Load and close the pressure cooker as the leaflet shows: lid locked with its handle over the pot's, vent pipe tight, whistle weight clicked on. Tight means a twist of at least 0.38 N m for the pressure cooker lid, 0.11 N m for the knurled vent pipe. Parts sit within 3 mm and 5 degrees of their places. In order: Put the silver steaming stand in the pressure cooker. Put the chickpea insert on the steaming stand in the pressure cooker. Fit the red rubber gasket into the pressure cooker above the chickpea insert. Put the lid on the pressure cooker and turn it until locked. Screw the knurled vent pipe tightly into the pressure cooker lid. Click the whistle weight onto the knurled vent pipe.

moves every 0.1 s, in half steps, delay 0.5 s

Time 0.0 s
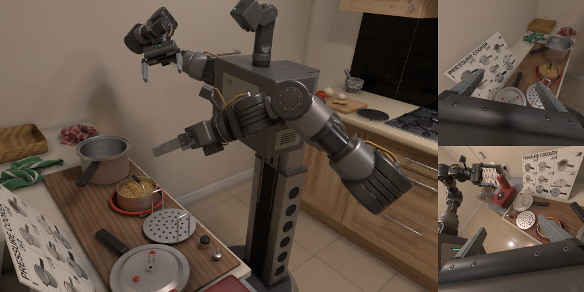C527 R456572519515553416405532504110e414560624 L475587418417551520540530587110e582584388

hold
R500496500 L500496500
R500488500e500488500 L500488500e500488500
R500476500e500476500 L500476500e500476500
R500464500e500464500 L500464502e500464500
R502454502e500456500 L502454502e498456500
R502442500e500448498 L502442500e496448499
R500446500e500450498 L500446500e498450500
R500454500e500454500 L500454500e498456500
R500454500e500454500 L500454500e498456500
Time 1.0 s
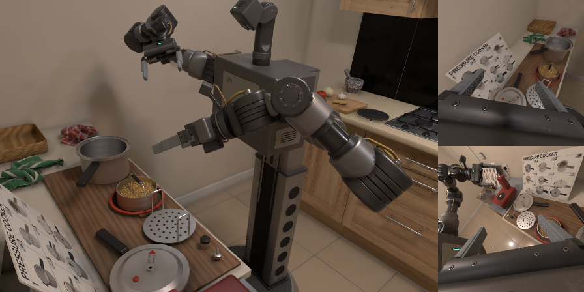C527 R456569519515553416405532504110e414558624 L475584418417551521540530587110e582582388

R500452500e500452500 L500452500e500452500
R500452500e500452500 L500452500e502452500
R502454500e500454500 L500454500e502454500
R500458500e500458500 L500456500e500456500
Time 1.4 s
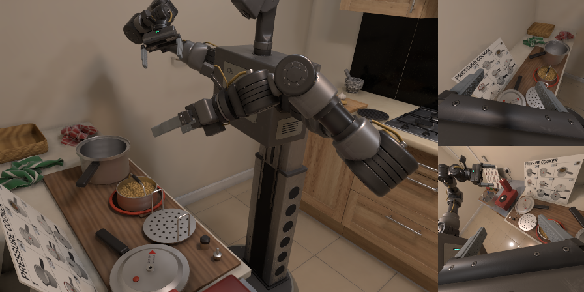C527 R456560519515553416405532504110e414548624 L475575418417551521540530587110e581572388

R500456500e500458500 L500456500e500456500
R500460500e500460500 L500460500e500460500
R500462500e500460500 L500462500e502462500
R500460500e500458500 L500460500e500460500
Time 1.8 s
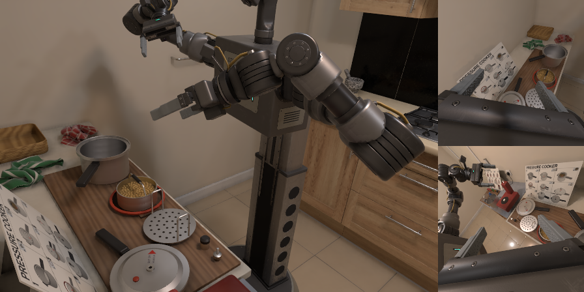C527 R456551519515553416405532504110e414539624 L475566418417551521540530587110e581563388

R500456500e500456500 L500456500e500456500
R502456502e500456500 L500456500e500456500
R502456502e500456500 L502456500e502456500
R500458500e500456502 L502458500e502456500
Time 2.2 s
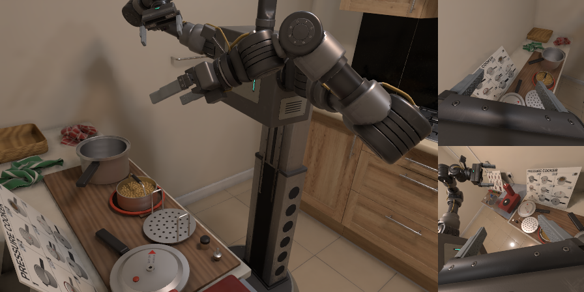C527 R456542519515553416405532504110e414530624 L475557418417551521540530587110e581554388

R500464500e500460502 L500466500e506460501
R500478500e500472502 L500478500e504472501
R500490500 Le502488498
hold
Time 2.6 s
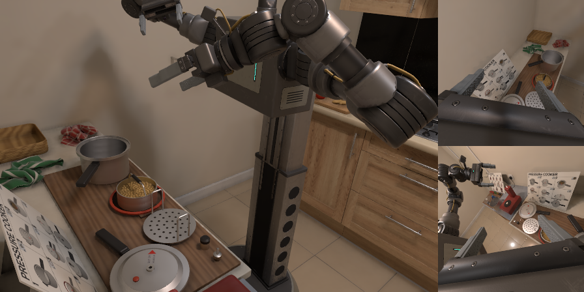C527 R456533519515553417405532504110e414522624 L475548418417551521540530587110e581546388

hold
hold
hold
hold
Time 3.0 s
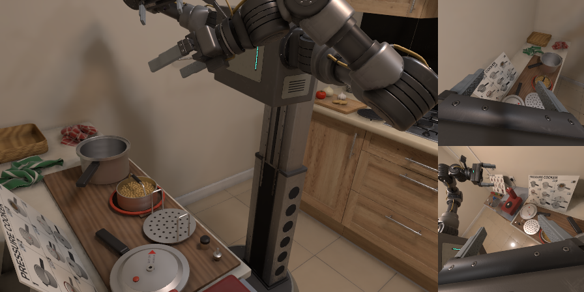C527 R456526519515553416405532504110e414514624 L475541418417551520540530587110e582538388

B499500504
B498500513
B496500526
L504498499 B494500540
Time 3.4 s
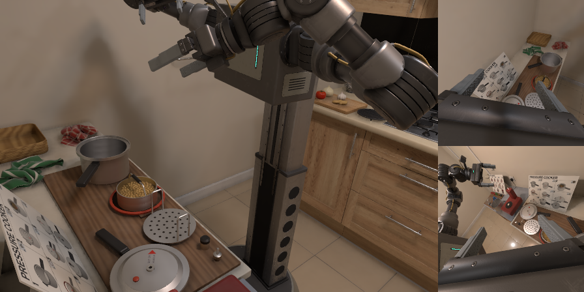C527 R456525519515553416405532504110e414514625 L475541418417551520540530587110e582538388

R505498497 L507498497 B492500552
B490499561
B489499568
R502500500 L504500501 B488499574
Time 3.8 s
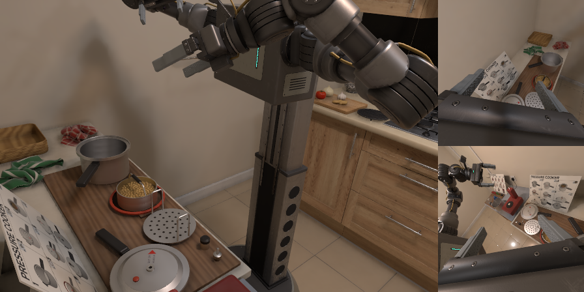C527 R457525518516553417405532502110e413513623 L477541417416551519539530587110e584538389

B487499576
B487499579
B488499577
B489499571
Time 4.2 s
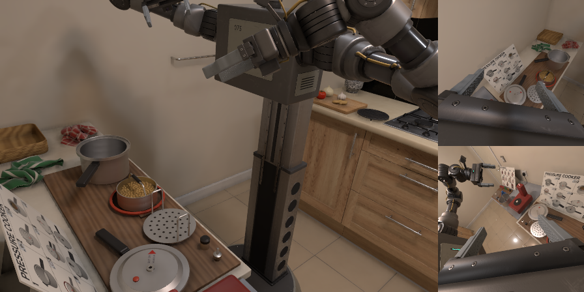C527 R466525505530553421406532486110e406513605 L503541409414551505523530592110e609538397

B489499566
B491499556
L496498501 B492500546
L494498501 B494500534
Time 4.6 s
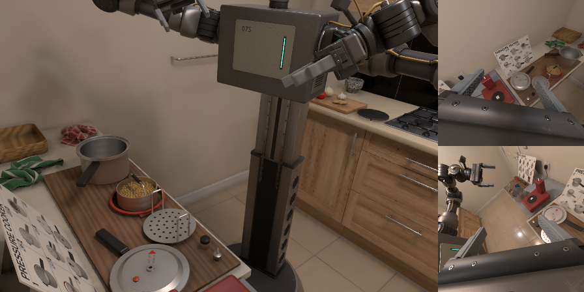C527 R481525491547553429412532466110e401513574 L540541405415551486502530595110e645538418

R496500501 B497500521
hold
R496500499 L494500497
R496500499
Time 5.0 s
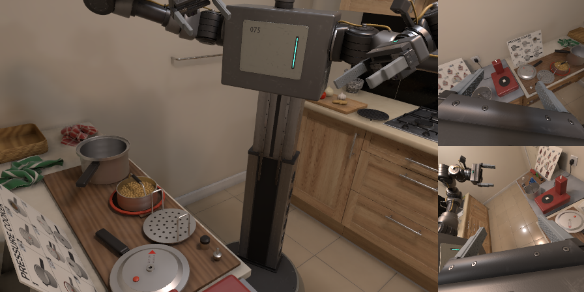C527 R497525482559553439419532450110e402513548 L569541409419551470484530594110e672538441

hold
hold
hold
L502500502
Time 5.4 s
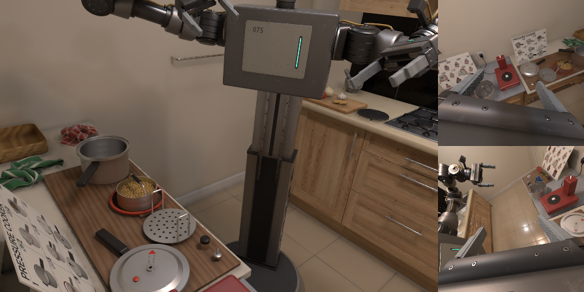C527 R501525480562553442422532446110e404513538 L577541411421551466480530593110e680538451

hold
hold
hold
hold
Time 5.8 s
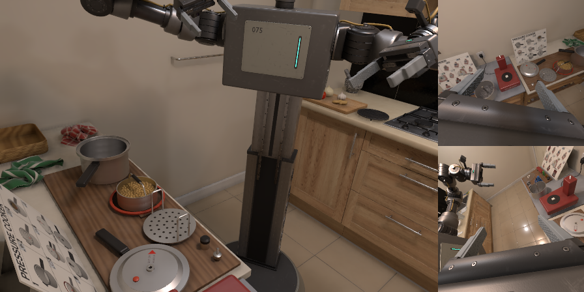C527 R500525480562553442422532446110e404513539 L576540410421551466480530593110e680538450

R501504494507504495500
R503510484514508490496
R505516474523512486500
R506520469528514483493
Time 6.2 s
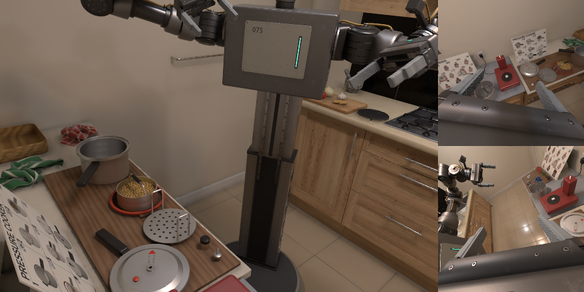C527 R500525480562553442422532446110e404513539 L576541410421551466480530593110e680538450

R507526465532518482500
R505528464532520482497
R504530466532520484500
R504532466532520484497
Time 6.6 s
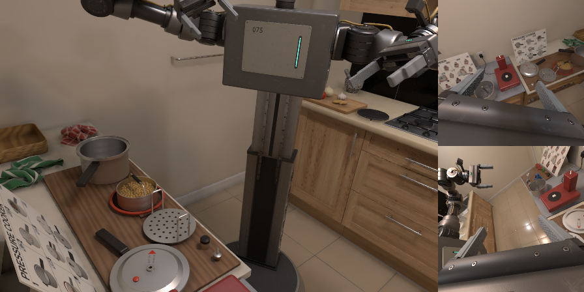C527 R501527478562554443422538451107e404514537 L577540411421551466480530593110e680538450

R504534466532520484500
R504536466534522484497
R502538466531522486500
R502542466533524488497
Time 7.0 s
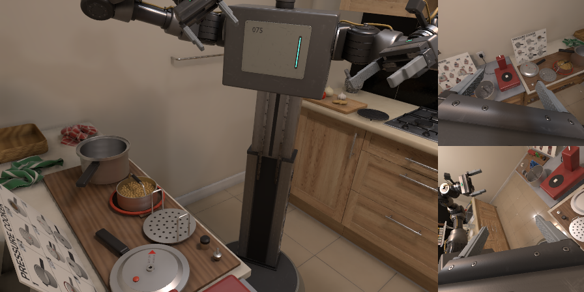C527 R502531472563557447423555468100e406516530 L576541410421551466480530593110e680538450

R502544468531524487500
R504544470533524488496
R502546470530524489500
R502550470532524492497
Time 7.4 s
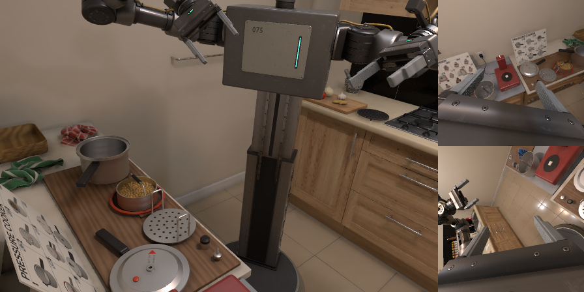C527 R503538464562562453428569496094e408519524 L576541410421551466480530593110e680538450

R502554470530526491500e515514472
R501554472530526491497
R499556473530528491500
R499556475530526493497
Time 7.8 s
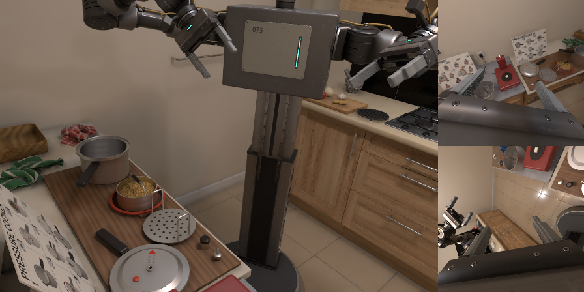C527 R503547458561567457436573523087e411522517 L576541410421551466480530593110e680538450

R498560477531528496500
R498562479531528496497
R496562479529530495500
R495564481529530497496
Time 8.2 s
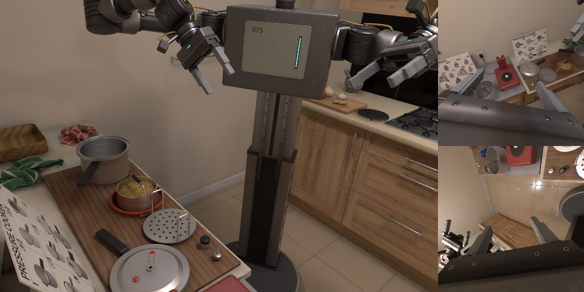C527 R503557452558572461445569546081e414525511 L576541410421551466480530593110e680538450

R493568482529530499500
R495568485529530499497
R492568486526530501500
R492568488526530501497
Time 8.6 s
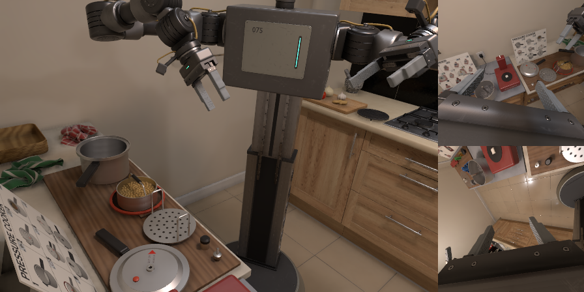C527 R503570447554578468461557572075e418530505 L576541410421551466480530593110e680538450

R490572490526532503500
R489572492526534505497e520512479
R485572493526534505500e517508483
R485570495523532506500e520514481
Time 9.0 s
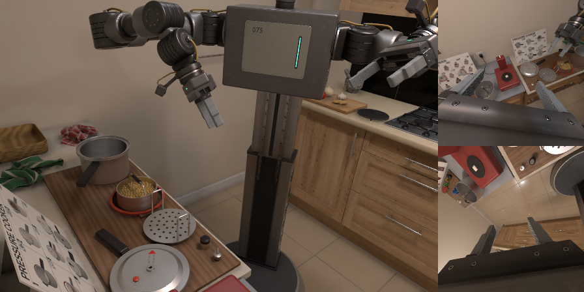C527 R502582444549583472476543587068e421535500 L576541410421551466480530593110e680538450

R484574497523532506500e519514483
R482574499523534508500e519506485
R480574500521534508500
R477572504521534510500
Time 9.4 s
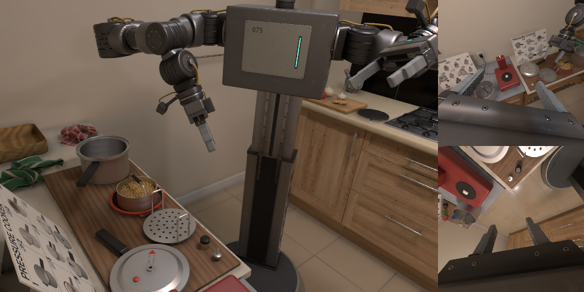C527 R500598441541589479499524597062e425540496 L576540410421551466480530593110e680538450

R477572506520536512500
R473572505518536514500
R474572507516536513500
R470570509515536515500e523520486
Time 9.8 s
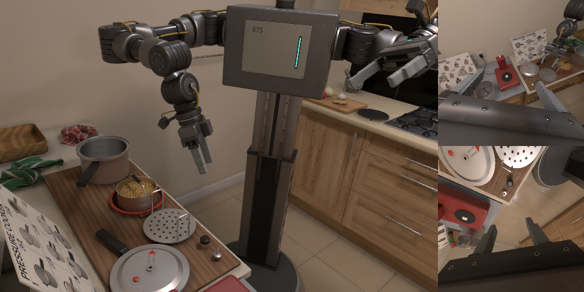C527 R497613441533593485521508597062e429542493 L577541410421551466480530593110e680538450

R468568508515536517500e528508481
R466564508513534519500e528512483
R466562510511534518500e522524490
R466558510509534518500
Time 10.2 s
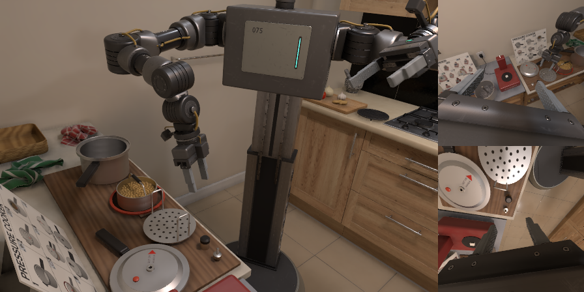C527 R492628441523597491544498590062e433549490 L576541410421551466480530593110e680538450

R470548507505526515500
R477534504504520511500
R487516504
hold
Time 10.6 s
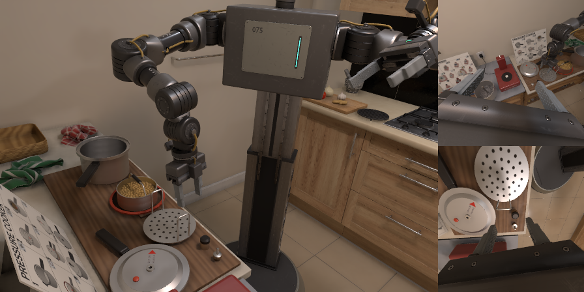C527 R485641443510599497565496576062e438552487 L577541410421551466480530593110e680538450

R500500502500500502500
hold
hold
R502518498
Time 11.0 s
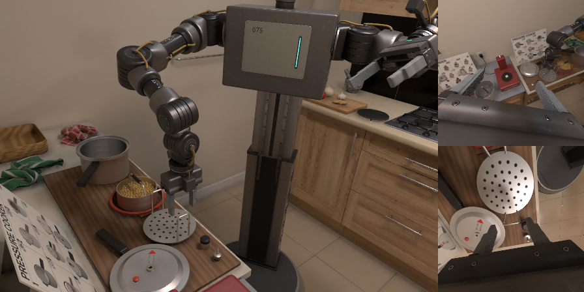C527 R480650444501600500576499564062e442557486 L576541410421551466480530593110e680538450

R502538498498500500500
R502554500
R500552500
R500542500
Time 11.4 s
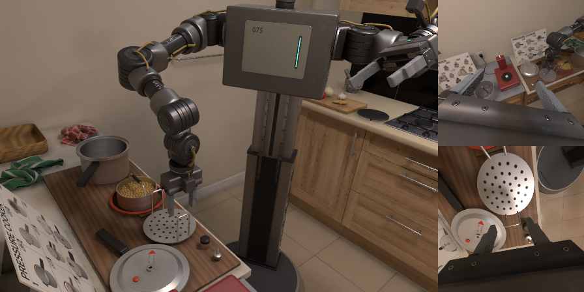C527 R480650445500600500578500563062e442558485 L577541410421551466480530593110e680538450

R500532500
R500518500
hold
hold
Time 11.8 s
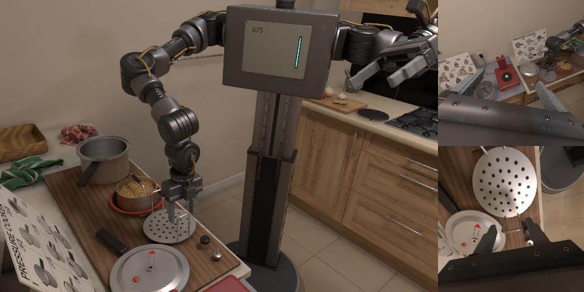C527 R480658444500600500578500563062e444562486 L577541410421551466480530593110e680538450

R500498502500500500460
R500498500500500500460
R500500500500500500460
R500500500500500500460
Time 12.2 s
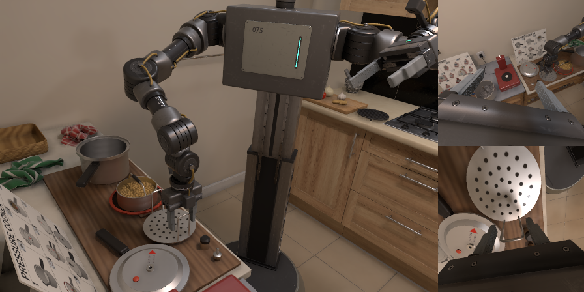C527 R480664444500600500578500563062e446566486 L577541410421551466480530593110e680538450

R500500502500500500460
R500500502500500500490
R500500500500500500490
R500500500500500500490
hold
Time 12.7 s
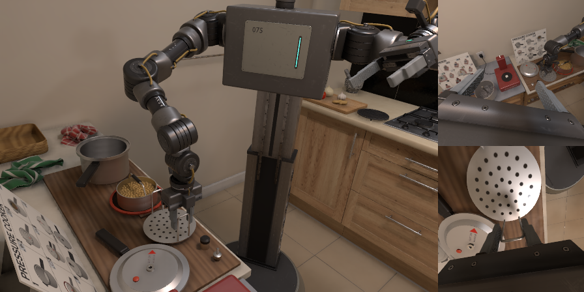C527 R480663444500600500578500563044e446566486 L576541410421551466480530593110e680538450

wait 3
R500488500
R500472500
R500452500
R500436500e487456493
R500420500e485442493
R500414500e488424490
R502426502e494424489
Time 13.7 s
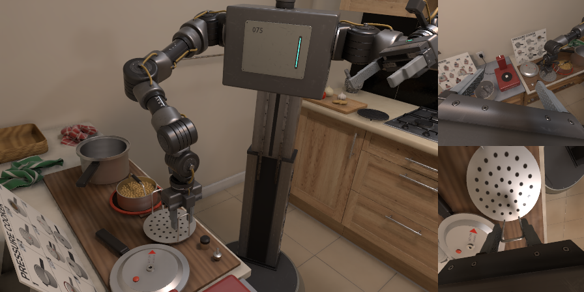C527 R480663444500600500578500563044e446566486 L577541410421551466480530593110e680538450

R500446502e498436491
R500470502e501462494
R500488500
R500498500
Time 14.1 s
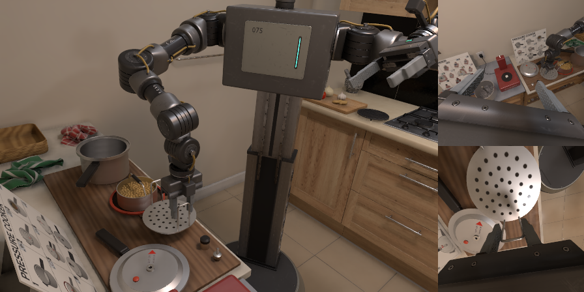C527 R480651444500600499578500563044e442558486 L576541410421551466480530593110e680538450

hold
hold
R495482507
R487466516
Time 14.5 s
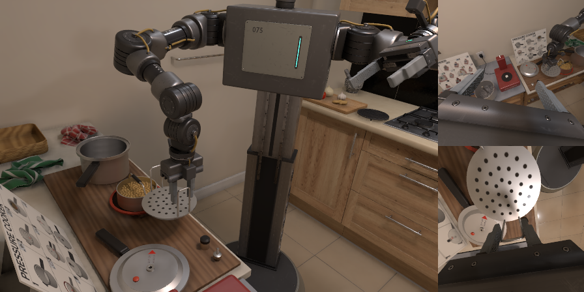C527 R480640444500600499578500563044e441546484 L577541410421551466480530593110e680538450

R468460531500504502500e466456520
R450466550502508500500e449454535 Le500500498
R434474567502514500500e431466554 Le500498500
R424480577500520500500e420480568
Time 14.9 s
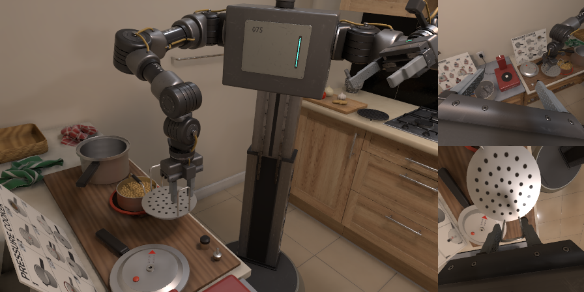C527 R480640444500600500578500563044e441546484 L576541410421551466480530593110e680538451

R420484581500522500500
R418484580500524500500
R420486581502524500500
R422484579502522500500
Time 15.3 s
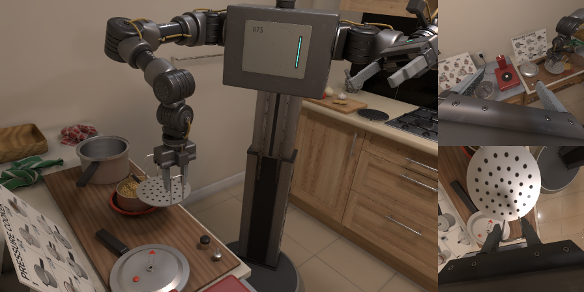C527 R473633451500600499580500560044e435539488 L577541410421551466480530593110e680538451

R422484579502522500500
R420486579500522500500e446486602
R420486581500524500500
R420486581500524500500
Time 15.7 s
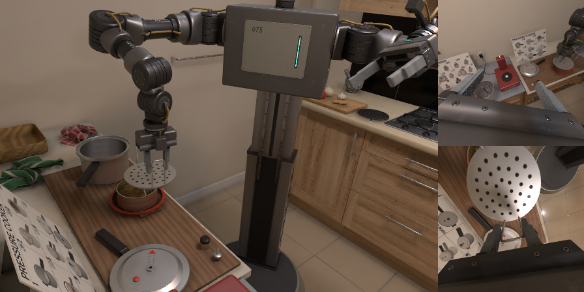C527 R457630467500600498588501547044e418536504 L576541410421551466480530593110e680537451

R420486581500524500500
R420486579500524500500
R422484579500522500500
R422486581502522500500
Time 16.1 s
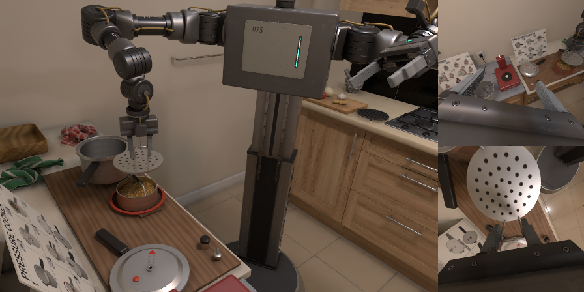C527 R441627483500600498595501533044e406535523 L576541410421551466480530593110e680537451

R422486581502522500500
R422488577500522500500
R432494569500516502500
R442504558500510502500
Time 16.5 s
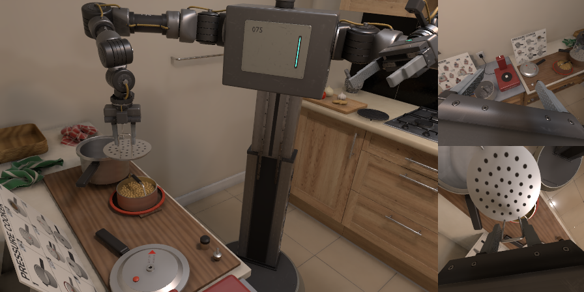C527 R425624499500600497599500516044e398534547 L576540410421551466480530593110e680537451

R460514537
R478522522502502500500
R490516508
hold
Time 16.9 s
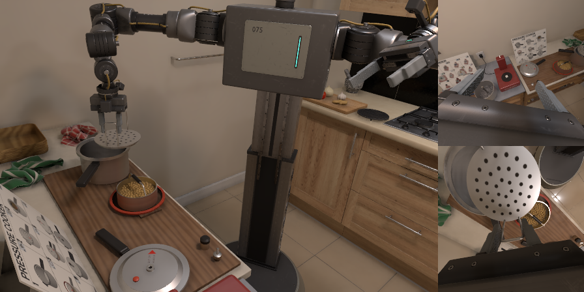C527 R410622514500600497600500502044e397536570 L576541410421551466480530593110e680537451

hold
hold
hold
hold
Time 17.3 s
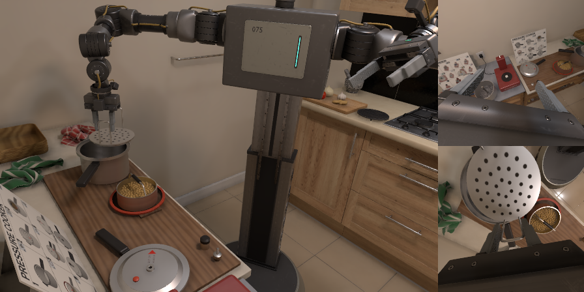C527 R402625522500600497600500499044e398538581 L576540411421551466480530593110e680537451

R485508495
R468518488
R458534486500502498500
R462548487
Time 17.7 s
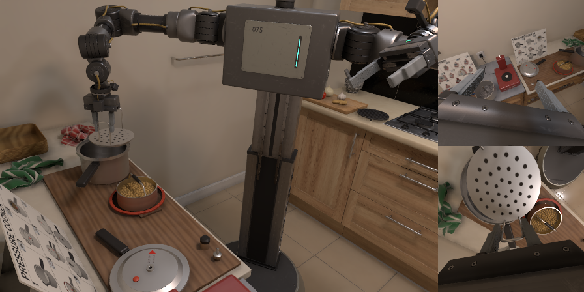C527 R402625522499600497600501499044e398538581 L576541410421551466480530593110e680537451

R475560493
R490566498e495508473
R500568502
R502568502
